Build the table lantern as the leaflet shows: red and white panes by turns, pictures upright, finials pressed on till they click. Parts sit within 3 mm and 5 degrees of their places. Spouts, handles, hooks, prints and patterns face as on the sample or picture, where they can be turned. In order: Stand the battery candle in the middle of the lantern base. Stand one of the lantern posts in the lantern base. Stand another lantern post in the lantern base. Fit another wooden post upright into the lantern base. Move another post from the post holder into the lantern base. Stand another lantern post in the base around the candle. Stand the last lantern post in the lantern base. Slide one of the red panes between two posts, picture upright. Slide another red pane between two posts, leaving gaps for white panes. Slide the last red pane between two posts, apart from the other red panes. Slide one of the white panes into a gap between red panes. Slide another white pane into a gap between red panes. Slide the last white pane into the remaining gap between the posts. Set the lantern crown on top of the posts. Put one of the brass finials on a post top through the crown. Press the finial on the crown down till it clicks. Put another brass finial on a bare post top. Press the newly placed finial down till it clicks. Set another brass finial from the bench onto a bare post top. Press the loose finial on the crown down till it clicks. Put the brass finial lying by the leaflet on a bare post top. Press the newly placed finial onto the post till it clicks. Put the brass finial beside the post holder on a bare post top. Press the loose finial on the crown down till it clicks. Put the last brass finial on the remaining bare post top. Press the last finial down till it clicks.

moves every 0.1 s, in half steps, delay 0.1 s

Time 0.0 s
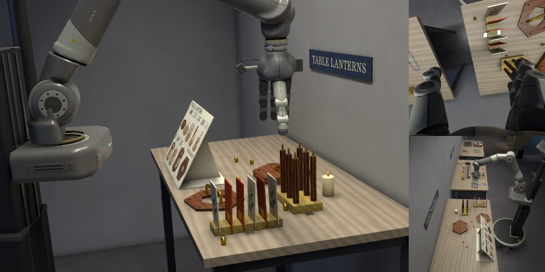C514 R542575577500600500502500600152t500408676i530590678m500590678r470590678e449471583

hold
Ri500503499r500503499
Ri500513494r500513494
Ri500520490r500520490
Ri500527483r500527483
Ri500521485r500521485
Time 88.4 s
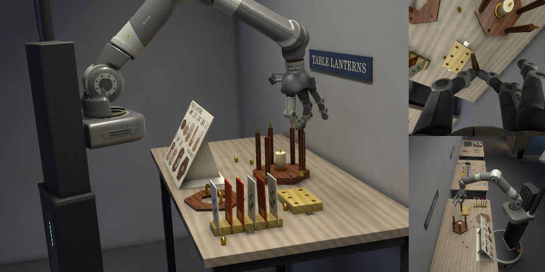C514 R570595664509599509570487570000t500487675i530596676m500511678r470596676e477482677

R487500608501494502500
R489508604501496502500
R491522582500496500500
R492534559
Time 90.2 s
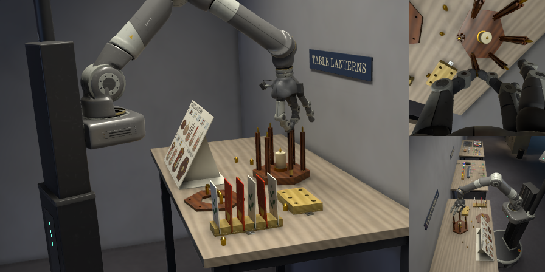C514 R567605689508599509567487573000t500487675i530596676m500511678r470596676e477484687

R500508500
R501510502
R501514502
R500524503497500500500
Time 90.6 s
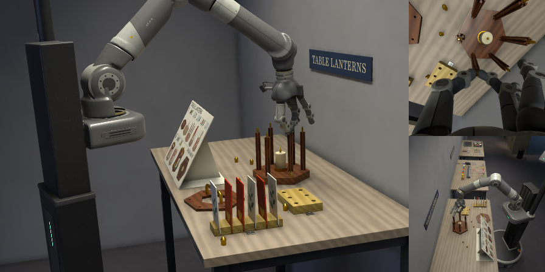C514 R567606689508599509567487573000t500487675i530596676m500511678r470596676e478485687

R500538503e510520518
R500546503e513522515
R497552503
R497546500
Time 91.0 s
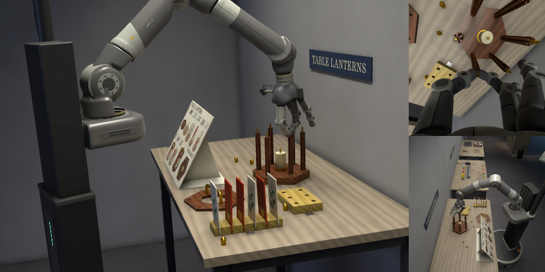C514 R567610690509599509567487573000t500489674i530596676m500512677r470596676e479488689

hold
R496522501
R497510500
R497504500
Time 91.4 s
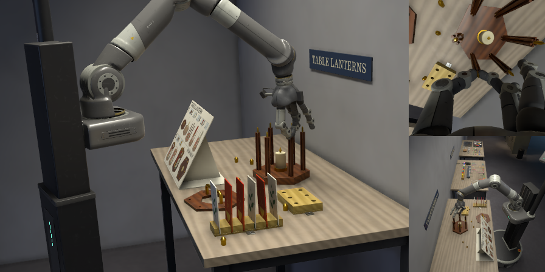C514 R567611690509599509567487573000t500489674i530596676m500512677r470596676e479488689

R497500500
R498498501
hold
hold
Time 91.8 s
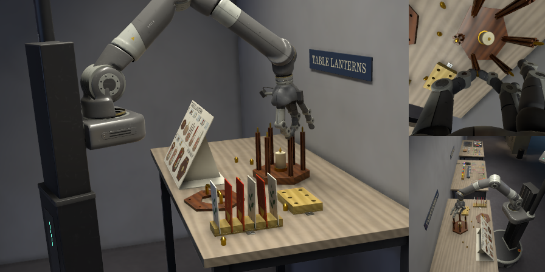C514 R567611690508599508567488573001t500488675i530596676m500512678r470596676e479487689

R500500500t500508497m500486495
Rt500501500m500499500
Rt500499500m500501500
Rt500497499m500502499
Rt500496499m500503499
Rt500494500i500508496m500505500r500508496
Rt500494501i500518490r500517491
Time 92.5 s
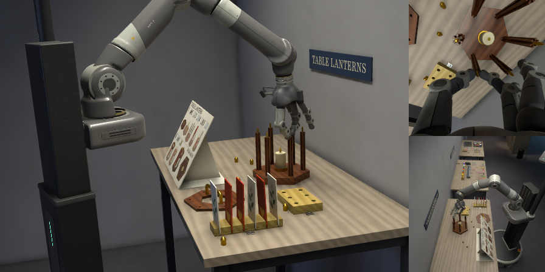C514 R567611690508599508567488573009t500483675i530597675m500516678r470597675e479487689

Rt500495501i500520488r500519489
Ri500517488r500516489
Ri500512491m500501500r500511491
R500494500i500508494r500509493
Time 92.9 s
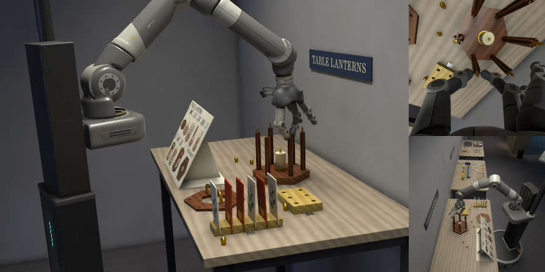C514 R567611690508599508567488573016t500479675i530620661m500519678r470618662e479487689

R500484500i500504496r500506495
R499470498
R498456494500502500500i500502498
R492452478500504500500r500501499
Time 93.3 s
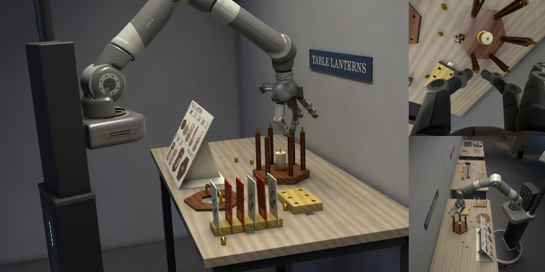C514 R566605689509599508567488573017t500479675i530620661m500519678r470624658e476485688

R482460455500510500500
R472478430500514500500
R466494414500516500500
R464502405500518503500
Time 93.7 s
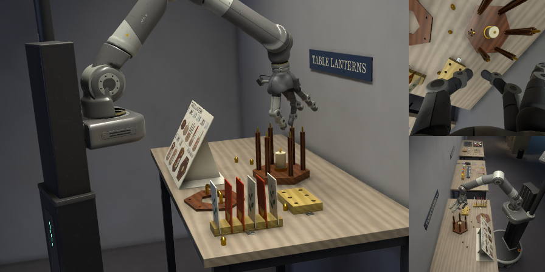C514 R561599675510599507574488566017t500479675i530623659m500519678r470625657e471478682

R461506402500520503500
R461508402500520500500
R461508402500520500500e494488474
R461510402500520500500
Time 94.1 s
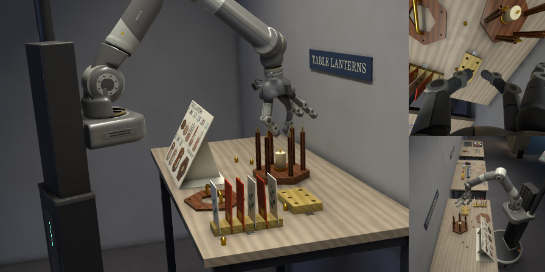C514 R552600653510599506583488554017t500479675i530623659m500519678r470625657e469475675

R462510403500520500500
R461508402500520500500
R461508402498520501500
R461508402498520501500
